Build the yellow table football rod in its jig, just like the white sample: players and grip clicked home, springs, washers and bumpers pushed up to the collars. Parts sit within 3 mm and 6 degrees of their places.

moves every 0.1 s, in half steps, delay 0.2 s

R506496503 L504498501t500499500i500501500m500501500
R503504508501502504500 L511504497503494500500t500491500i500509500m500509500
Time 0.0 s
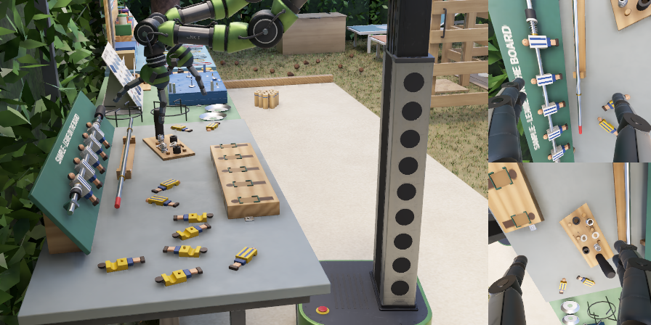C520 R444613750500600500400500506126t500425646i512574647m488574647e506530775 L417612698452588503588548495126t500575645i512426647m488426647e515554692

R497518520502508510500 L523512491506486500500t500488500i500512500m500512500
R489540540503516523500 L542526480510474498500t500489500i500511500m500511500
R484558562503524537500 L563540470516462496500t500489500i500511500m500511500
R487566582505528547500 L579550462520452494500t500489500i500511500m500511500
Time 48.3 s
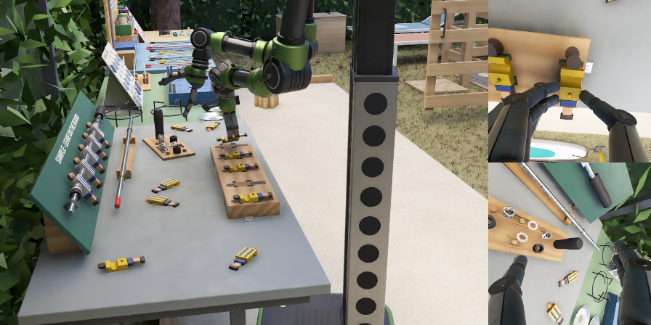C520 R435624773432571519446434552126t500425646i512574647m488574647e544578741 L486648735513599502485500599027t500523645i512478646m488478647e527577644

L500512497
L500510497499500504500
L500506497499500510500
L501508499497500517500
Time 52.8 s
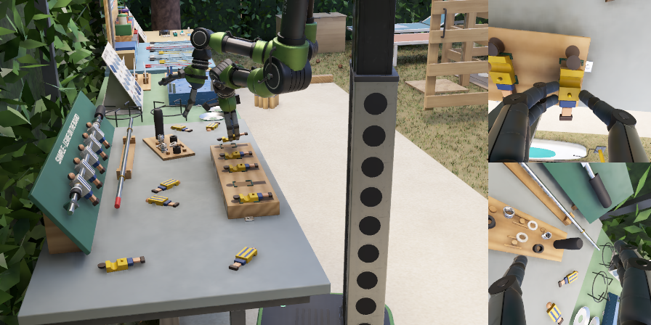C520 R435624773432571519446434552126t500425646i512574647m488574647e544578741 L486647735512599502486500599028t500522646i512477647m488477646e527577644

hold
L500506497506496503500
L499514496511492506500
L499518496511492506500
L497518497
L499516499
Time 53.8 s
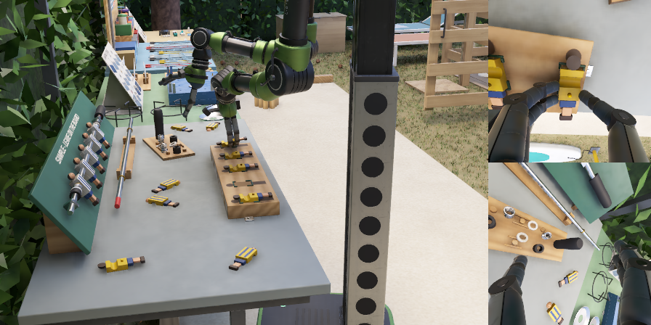C520 R435624773432571519446434552126t500425646i512574647m488574647e544578741 L486651734510599507482494598028t500522646i512477647m488477646e528578641

L506508500497500523500
L507506499497500520500
Lt500496499i500505499m500503500
Lt500499500i500502500m500501500
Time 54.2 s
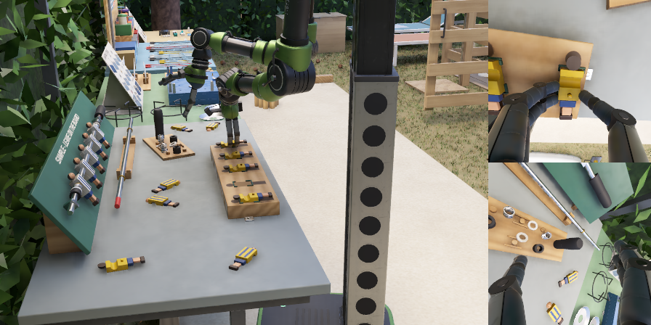C520 R435624773432571519446434552126t500425646i512574647m488574647e544578741 L486653734501600506483494598028t500522646i512477647m488477646e529578641

L501502499t500501500i500499500m500499500
Lt500502500i500498500m500497500
Lt500503500i500496500m500496500
Lt500504500i500495500m500495501
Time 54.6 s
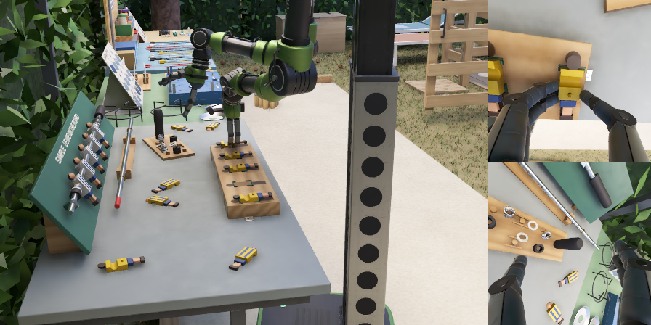C520 R435624773432571519446434552126t500425646i512574647m488574647e544578741 L486652734497600506483494598030t500524646i512476647m488477646e530578640

Lt500505500m500494501
Lm500496500
hold
Lm500497500
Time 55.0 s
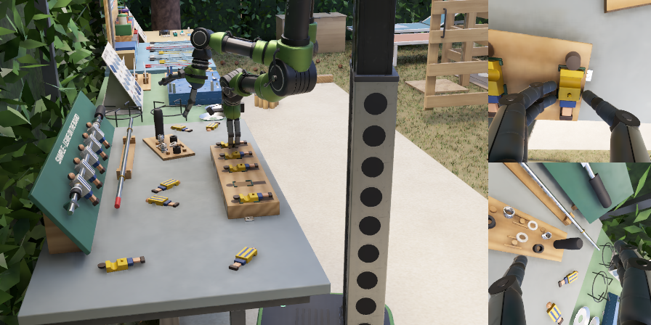C520 R435624773432571519446434552126t500425646i512574647m488574647e544578741 L486653734497600506483494598040t500529646i512472647m488472647e530578640

hold
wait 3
L501482499
L501462493500502500500
L490440468494514503500m500502500
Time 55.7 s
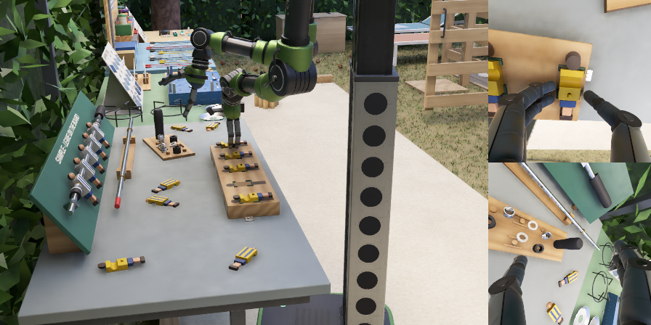C520 R435624773432571519446434552126t500425646i512574647m488574647e544578741 L486653734498600506483494598042t500530646i512471647m488469646e530578640

L477430435490530507500t500502500i500498500m500499500
L464438397483548511500m500499500
L453456370479562513500m500499500
L450476353478568514500
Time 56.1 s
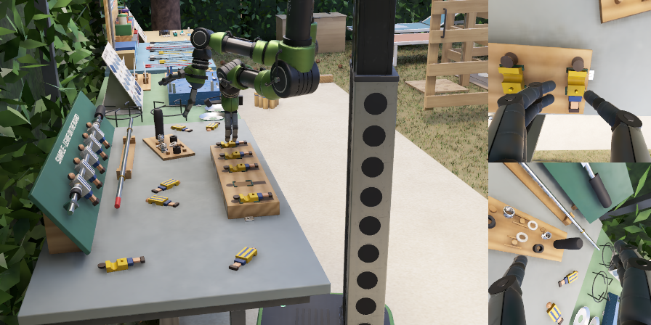C520 R435624773432571519446434552126t500425646i512574647m488574647e544578741 L484644729496600503492497600044t500531646i512471647m488469647e531578637

L447488348478572514500
L447496345478572514500
L446502344477572512500
L447508342477572512500
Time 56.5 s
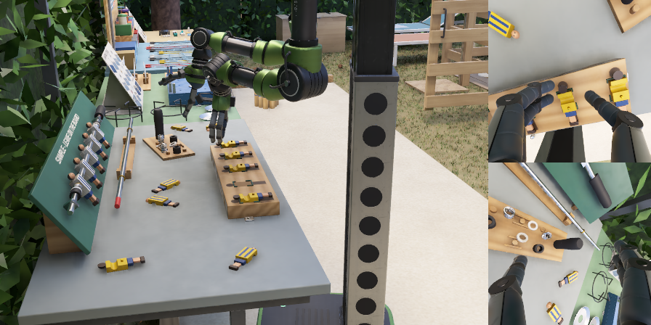C520 R435624773432571519446434552126t500425646i512574647m488574647e544578741 L475640706487599495527509596046t500532646i512470647m488469647e536578630

L447510342477570512500
L450512342479570513500
L452512341480570512500
L452514341479570510500
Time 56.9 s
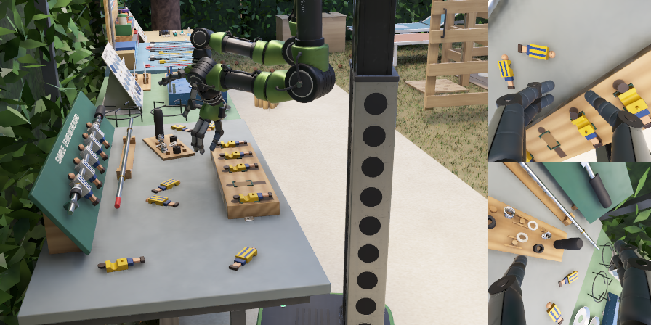C520 R435624773432571519446434552126t500425646i512574647m488574647e544578741 L466641682477597491560521577046t500532646i512470647m488469647e540578627

L453516339477570509500
L452516341477568509500
L452514338476568507500
L452512338477568506500
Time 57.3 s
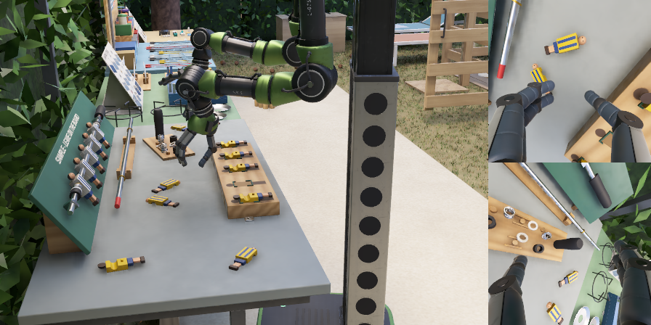C520 R435623773432571519446434551126t500425646i512574647m488574647e544578741 L458643657468594492583532546046t500532646i512470647m488469647e543578627

L452510338477570503500
L453506336477570497500
L452502338477570495500
L453498336476570490500
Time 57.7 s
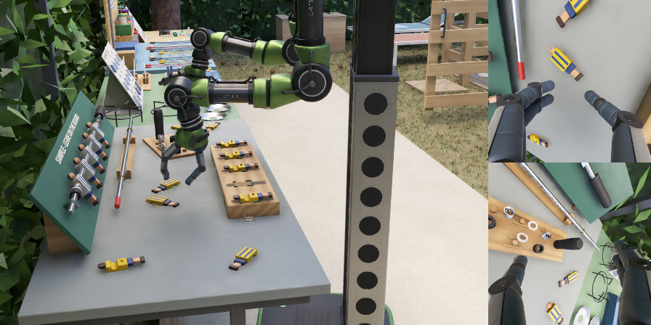C520 R435623773432571519446434551126t500425646i512574647m488574647e544578741 L450645632462592495592538509046t500532646i512470647m488469647e541578630

L452496335476570488500
L452494335476570485500
L452492335476570485500
L453492336474572483500
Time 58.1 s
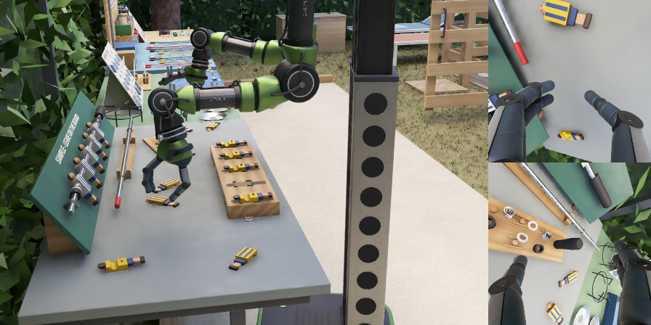C520 R435623773432571519446434551126t500425646i512574647m488574647e544578741 L442645607465594499590533470046t500532646i512470647m488469647e532578630

L453492336474574480500
L453494336474576480500
L452498338474576480500
L456508345474574480500
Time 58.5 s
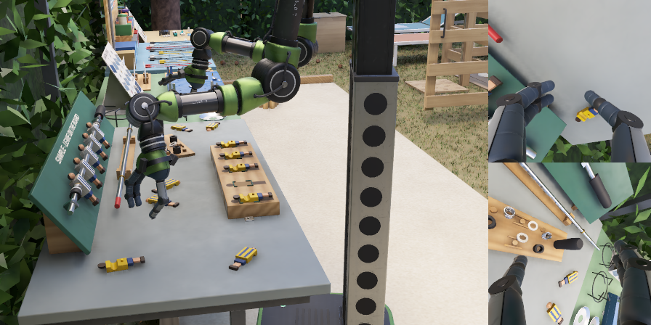C520 R435623773432571519446434551126t500425646i512574647m488574647e544578741 L435644585472596500576522439046t500532646i512469647m488469647e518577624

L460518360476568482500
L473534396481554487500
L482544432487536493500
L494544466
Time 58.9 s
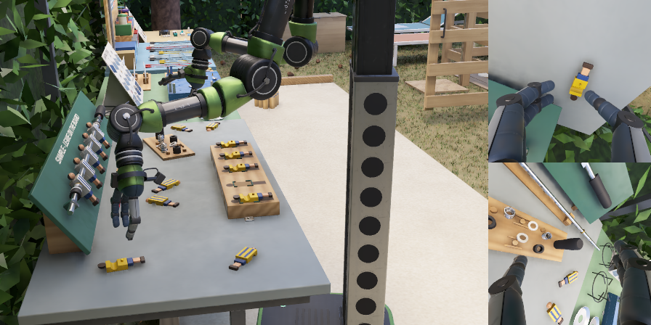C520 R435623773432571519446434551126t500425646i512574647m488574647e544578741 L427646558484599497543505410046t500532646i512469647m488469647e506572615

L497534486
L500522497
hold
hold
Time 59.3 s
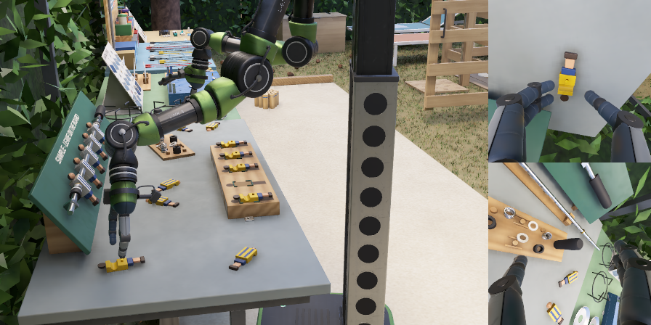C520 R435623772432571519446434551126t500425646i512574647m488574647e544578741 L426653552485599495533500406046t500532646i512469647m488469647e500570611

hold
hold
L503498500
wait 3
L503496503
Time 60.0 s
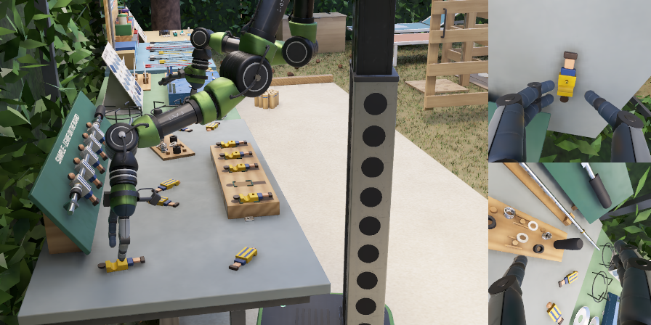C520 R435623773432571519446434551126t500425646i512574647m488574647e544578741 L426654552485599495533500406046t500532646i512469647m488469647e500569611

hold
hold
L501498501
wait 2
L503500506500506500500
L504504513499512499500
L504514513
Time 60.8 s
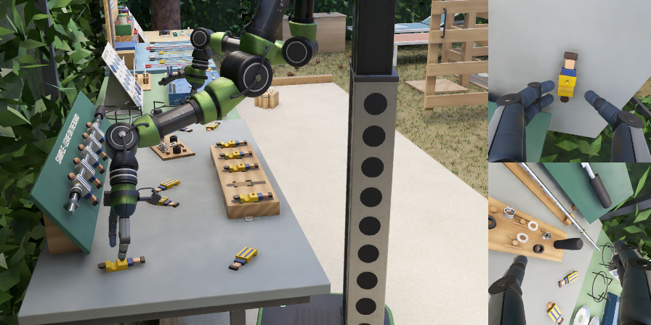C520 R435623773432571519446434551126t500425646i512574647m488574647e544578741 L426654552485599495533500406046t500532646i512469647m488469647e500570611

L503522508
L504530504
L501536501
L501532501
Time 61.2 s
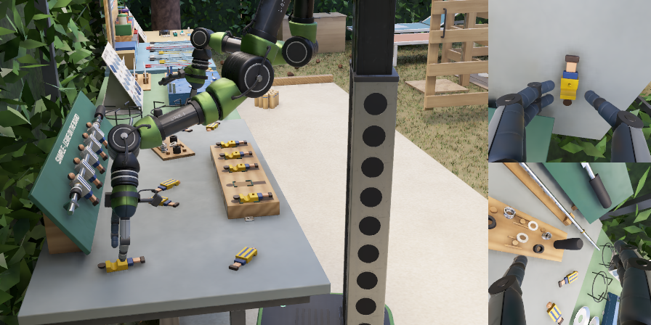C520 R435623773432571519446434551126t500425646i512574647m488574647e544578741 L426655553485599495528499404046t500532646i512469647m488469647e501570612

L501526501
L503518503
hold
hold
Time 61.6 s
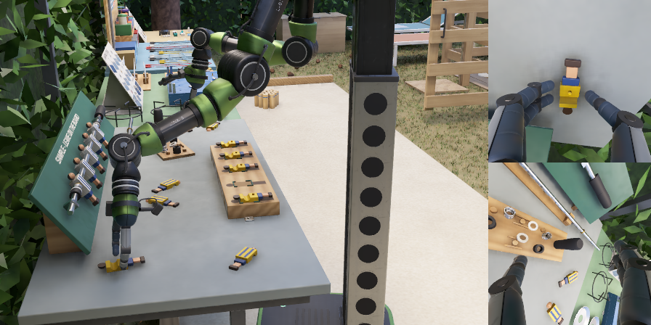C520 R435623772432571519446434551126t500425646i512574647m488574647e544578741 L426661553486599495528499404046t500532646i512469647m488469647e498569610

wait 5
L501498501
hold
hold
Lt500491500i500509500m500508500
Lt500488500i500512500m500512500
